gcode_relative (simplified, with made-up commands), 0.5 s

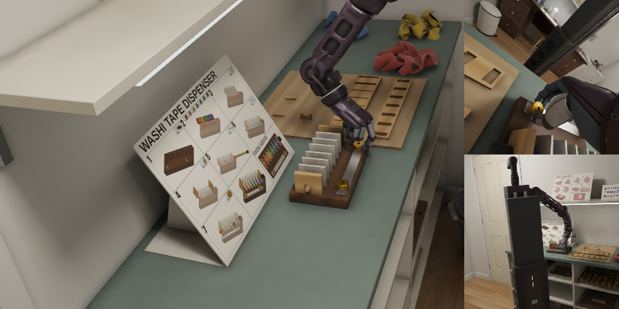R 123 -448 48, 4 2 -100, -44 90 0, 19, tips 13 24 104, 21 55 105, 6 55 105, -8 34 49, -18 33 44. Base. Camera 847 486 785, -33 -78 -53, -87 47 -14

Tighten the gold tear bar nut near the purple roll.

G91 G1 X-0.6 Y0.2 Z-0.1 A0.1 B0.1 C-60.0 S4.1
M100 (thumb) 0.3 0.9 0.0
M100 (ring) -0.9 0.8 -0.8
M100 (little) -0.3 0.9 -0.8
